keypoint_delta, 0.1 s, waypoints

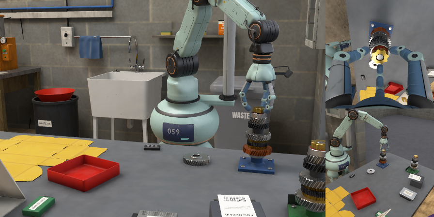R 325 272 1232, 0 100 0, -58 0 -81, 54, tips 0 -35 146, 30 18 147, -30 18 147. Base. Camera 487, 0 22 98, 100 1 0

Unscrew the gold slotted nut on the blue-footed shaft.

R499500500524500470476500528t500500500i500500500m500500500 B500500500
